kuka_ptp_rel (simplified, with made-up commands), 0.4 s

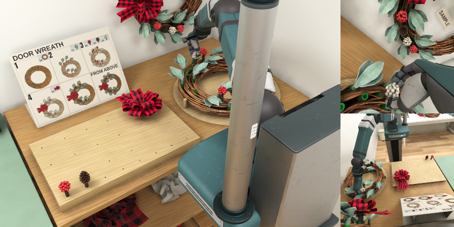R joints 25 65 60 18 -10, 744 -308 94, -3 -10 -99, 96 -29 0, 36, tips 15 20 124, 25 71 125, 7 72 125. Torso joints 716. Base. Camera -412 541 940, 66 -40 -64, -54 -84 -3

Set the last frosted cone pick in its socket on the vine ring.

PTP_REL {A1 -0.15, A2 -3.05, A3 1.71, A4 1.31, A5 0.12}
GRIP(52.8)
SET_thumb({thumb_x -0.1, thumb_y -1.2, thumb_z 1.4})
SET_index({index_x -1.0, index_y 2.5, index_z 0.1})
SET_middle({middle_x -1.0, middle_y 3.0, middle_z 0.1})
